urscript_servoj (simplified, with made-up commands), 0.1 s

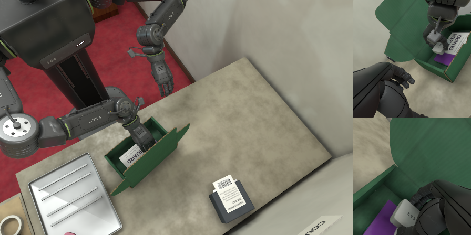R joints 91 12 -115 100 43 -69 104, 522 27 79, 5 0 -100, 100 2 5, 37, tips 13 13 104, 17 63 106, 4 63 105, -10 63 102, -23 59 92. L joints 60 71 -65 142 51 -72 55, 409 190 173, 0 0 -100, -95 30 0, 60, tips 13 -3 105, 18 -76 106, 3 -76 105, -11 -76 102, -23 -75 91. Torso joints 721. Base. Camera 785 -90 950, -28 29 -92, 67 74 3
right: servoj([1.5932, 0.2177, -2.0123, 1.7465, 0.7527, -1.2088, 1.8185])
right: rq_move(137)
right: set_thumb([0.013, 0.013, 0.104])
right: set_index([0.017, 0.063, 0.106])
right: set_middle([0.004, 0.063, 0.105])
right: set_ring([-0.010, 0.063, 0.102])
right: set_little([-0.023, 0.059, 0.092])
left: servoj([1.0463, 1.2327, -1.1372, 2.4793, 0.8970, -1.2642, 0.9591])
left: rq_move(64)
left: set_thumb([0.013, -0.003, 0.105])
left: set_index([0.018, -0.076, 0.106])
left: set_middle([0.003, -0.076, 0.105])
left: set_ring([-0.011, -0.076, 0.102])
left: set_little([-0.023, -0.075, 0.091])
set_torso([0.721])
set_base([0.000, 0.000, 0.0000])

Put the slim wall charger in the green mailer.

right: servoj([1.5308, 0.1956, -2.0560, 1.6969, 0.6833, -1.1742, 1.8580])
right: rq_move(185)
right: set_thumb([0.012, 0.027, 0.102])
right: set_index([0.017, 0.055, 0.104])
right: set_middle([0.003, 0.058, 0.104])
right: set_ring([-0.010, 0.060, 0.101])
right: set_little([-0.023, 0.058, 0.092])
left: servoj([1.0489, 1.2333, -1.1352, 2.4809, 0.9013, -1.2663, 0.9590])
set_torso([0.720])
set_base([0.000, 0.000, -0.0001])
